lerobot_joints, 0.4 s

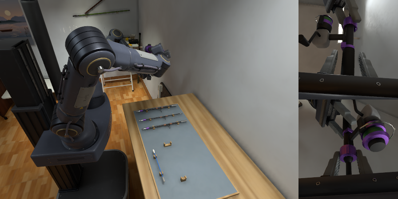R joints -2 26 26 105 83 37 120, 463 115 335, 21 97 -11, -40 19 90, 33. L joints 57 55 46 113 82 95 -147, 442 202 308, 21 -51 84, 97 19 -13, 44. Torso joints 454. Base. Camera 303 -698 636, 10 80 -59, 99 -11 1
{"right_j1.pos": -2.4, "right_j2.pos": 26.3, "right_j3.pos": 25.8, "right_j4.pos": 104.7, "right_j5.pos": 82.8, "right_j6.pos": 37.1, "right_j7.pos": 119.8, "right_grip.pos": 30, "left_j1.pos": 57.4, "left_j2.pos": 55.1, "left_j3.pos": 46.4, "left_j4.pos": 112.6, "left_j5.pos": 82.4, "left_j6.pos": 95.1, "left_j7.pos": -147.1, "left_grip.pos": 40, "t1.pos": 453.7, "forward.pos": 0.0, "left.pos": 0.0, "turn_left.pos": 0.0}

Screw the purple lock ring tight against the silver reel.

{"right_j1.pos": -2.3, "right_j2.pos": 26.3, "right_j3.pos": 25.8, "right_j4.pos": 104.7, "right_j5.pos": 83.0, "right_j6.pos": 37.3, "right_j7.pos": 119.7, "right_grip.pos": 0, "left_j1.pos": 64.6, "left_j2.pos": 42.3, "left_j3.pos": 47.4, "left_j4.pos": 129.2, "left_j5.pos": 100.9, "left_j6.pos": 84.7, "left_j7.pos": -123.4, "left_grip.pos": 40, "t1.pos": 453.9, "forward.pos": 0.0, "left.pos": 0.0, "turn_left.pos": 0.0}
